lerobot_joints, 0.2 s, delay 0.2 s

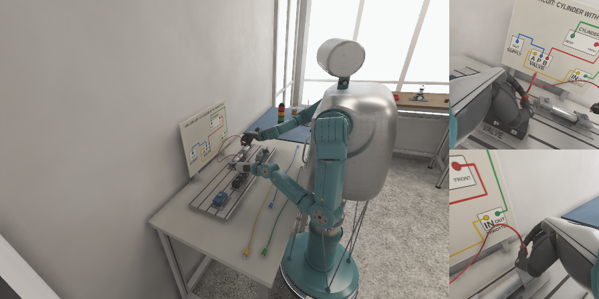R joints 46 31 -73 104 -13 -73 146, 562 -103 953, 63 49 -59, 63 -77 3, 3, tips 17 34 106, 18 58 108, 6 45 63. L joints -7 13 -19 122 -7 -38 85, 460 108 952, 52 -71 -47, -82 -57 -5, 3, tips 18 -34 106, 18 -58 107, 7 -45 62. Torso joints 372. Base. Camera 14 938 1589, 47 -73 -49, -86 -50 -9
{"right_j1.pos": 46.3, "right_j2.pos": 31.1, "right_j3.pos": -72.5, "right_j4.pos": 104.4, "right_j5.pos": -13.2, "right_j6.pos": -73.4, "right_j7.pos": 145.9, "right_grip.pos": 3, "right_thumb_x.pos": 16.9, "right_thumb_y.pos": 33.7, "right_thumb_z.pos": 106.2, "right_index_x.pos": 18.2, "right_index_y.pos": 58.3, "right_index_z.pos": 108.0, "right_middle_x.pos": 6.3, "right_middle_y.pos": 45.5, "right_middle_z.pos": 62.6, "left_j1.pos": -7.3, "left_j2.pos": 12.7, "left_j3.pos": -18.6, "left_j4.pos": 121.8, "left_j5.pos": -6.6, "left_j6.pos": -37.7, "left_j7.pos": 84.9, "left_grip.pos": 3, "left_thumb_x.pos": 17.7, "left_thumb_y.pos": -33.7, "left_thumb_z.pos": 106.3, "left_index_x.pos": 18.4, "left_index_y.pos": -58.0, "left_index_z.pos": 107.4, "left_middle_x.pos": 6.5, "left_middle_y.pos": -45.3, "left_middle_z.pos": 62.4, "t1.pos": 371.6, "forward.pos": 0.0, "left.pos": 0.0, "turn_left.pos": 0.0}

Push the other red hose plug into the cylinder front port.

{"right_j1.pos": 45.0, "right_j2.pos": 29.6, "right_j3.pos": -73.6, "right_j4.pos": 103.2, "right_j5.pos": -15.9, "right_j6.pos": -73.9, "right_j7.pos": 146.6, "right_grip.pos": 0, "right_thumb_x.pos": 16.9, "right_thumb_y.pos": 39.5, "right_thumb_z.pos": 102.3, "right_index_x.pos": 19.4, "right_index_y.pos": 52.0, "right_index_z.pos": 104.4, "right_middle_x.pos": 6.3, "right_middle_y.pos": 44.8, "right_middle_z.pos": 63.2, "left_j1.pos": -9.5, "left_j2.pos": 11.7, "left_j3.pos": -19.5, "left_j4.pos": 120.4, "left_j5.pos": -10.4, "left_j6.pos": -34.0, "left_j7.pos": 86.2, "left_grip.pos": 0, "left_thumb_x.pos": 18.4, "left_thumb_y.pos": -40.8, "left_thumb_z.pos": 102.2, "left_index_x.pos": 19.5, "left_index_y.pos": -52.0, "left_index_z.pos": 104.3, "left_middle_x.pos": 6.6, "left_middle_y.pos": -44.6, "left_middle_z.pos": 63.0, "t1.pos": 372.0, "forward.pos": 0.0, "left.pos": 0.0, "turn_left.pos": 0.0}
